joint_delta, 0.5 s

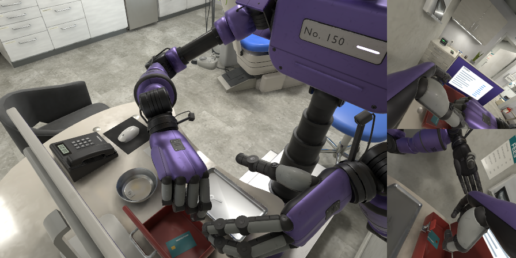R joints 54 37 -51 108 75 -50 -33, 765 -52 140, 34 31 -89, 13 92 37, 31, tips 28 42 200, 28 123 203, 11 76 130, -17 70 115, -37 68 104. L joints 26 8 -15 134 24 -78 83, 730 61 328, 31 -90 -32, -93 -35 8, 168, tips 26 18 216, 37 -182 218, 7 -183 219, -22 -184 213, -49 -181 180. Torso joints 395. Camera 1022 235 828, -51 -52 -68, -72 70 1

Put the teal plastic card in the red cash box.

R361631574708417636532550t501465517i499534516m500500500r500500500l500500499 L501500500501498498501500
